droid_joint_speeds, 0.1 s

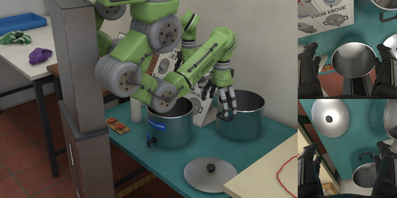R joints -13 -53 94 77 106 164 28, 368 -137 246, -1 0 -100, 0 100 0, 126, tips 18 -74 147, 18 74 147, -18 74 147, -18 -74 147. L joints -17 -50 95 72 109 160 -144, 376 108 247, -1 0 -100, 0 -100 0, 126, tips 18 74 147, 18 -74 147, -18 -74 147, -18 74 147. Torso joints 748. Base. Camera -316 -1067 886, 35 81 -47, 91 -41 -3

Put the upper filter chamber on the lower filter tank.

[-0.03, -0.01, 0.01, 0.00, -0.01, 0.01, 0.02, 0.00, 0.000, 0.000, 0.000, 0.000, 0.000, 0.000, 0.000, 0.000, 0.000, 0.000, 0.000, 0.000, 0.02, -0.02, 0.00, 0.02, 0.01, -0.01, -0.01, 0.00, 0.000, 0.000, 0.000, 0.000, 0.000, 0.000, 0.000, 0.000, 0.000, 0.000, 0.000, 0.000, 0.000, 0.029, -0.013, -0.02]
